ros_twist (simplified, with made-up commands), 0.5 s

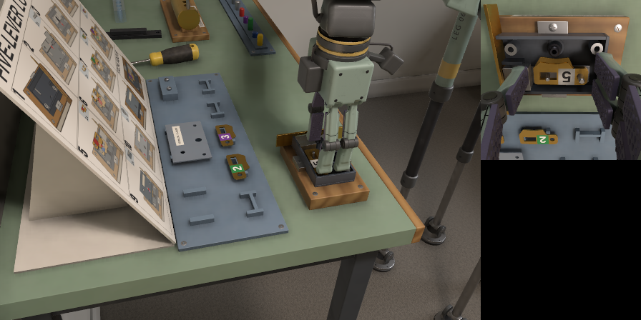R 727 88 60, 0 -1 -100, 31 95 -1, 61. Camera 1123 472 467, -43 -65 -63, -85 53 3

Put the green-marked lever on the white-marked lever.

twist: {linear: {x: 0.111, y: -0.087, z: 0.015}, angular: {x: 0.02, y: -0.42, z: 0.00}}
gripper: {position: 0.066}
